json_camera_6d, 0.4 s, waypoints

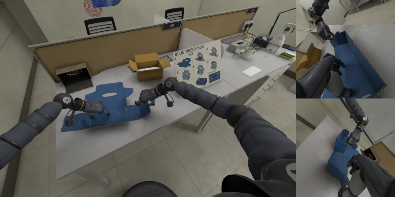R -23 44 721, -20 54 82, -97 -1 -23, 30, tips 16 16 107, 16 77 108, 6 44 74, -10 40 66, -22 39 60. L -280 105 703, -4 52 85, -97 20 -16, 49, tips 13 -3 124, 14 -90 126, 6 -44 73, -9 -41 65, -21 -39 58. Base. Head -12 48. Camera 607, 0 -67 -74
{"right": {"position": [-0.023, 0.044, 0.721], "rotation": [0.112, 0.845, -0.523, -0.974, -0.012, -0.228], "gripper": 0.030, "thumb": [0.016, 0.016, 0.107], "index": [0.016, 0.077, 0.108], "middle": [0.006, 0.044, 0.074], "ring": [-0.010, 0.040, 0.066], "little": [-0.022, 0.039, 0.060]}, "left": {"position": [-0.280, 0.105, 0.703], "rotation": [0.253, 0.828, -0.500, -0.967, 0.196, -0.164], "gripper": 0.049, "thumb": [0.013, -0.003, 0.124], "index": [0.014, -0.090, 0.126], "middle": [0.006, -0.044, 0.073], "ring": [-0.009, -0.041, 0.065], "little": [-0.021, -0.039, 0.058]}, "base": [0.000, 0.000, 0.000], "head": [-0.215, 0.837]}

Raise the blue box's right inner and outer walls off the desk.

{"right": {"position": [-0.001, 0.050, 0.735], "rotation": [0.116, 0.842, -0.527, -0.965, -0.031, -0.262], "gripper": 0.027, "thumb": [0.016, 0.019, 0.106], "index": [0.016, 0.078, 0.108], "middle": [0.006, 0.044, 0.074], "ring": [-0.010, 0.040, 0.066], "little": [-0.021, 0.039, 0.060]}, "left": {"position": [-0.281, 0.114, 0.712], "rotation": [0.250, 0.822, -0.511, -0.968, 0.190, -0.167], "gripper": 0.052, "thumb": [0.015, -0.001, 0.124], "index": [0.015, -0.093, 0.126], "middle": [0.006, -0.044, 0.072], "ring": [-0.009, -0.041, 0.065], "little": [-0.021, -0.039, 0.058]}, "base": [0.000, 0.000, 0.000], "head": [-0.217, 0.837]}
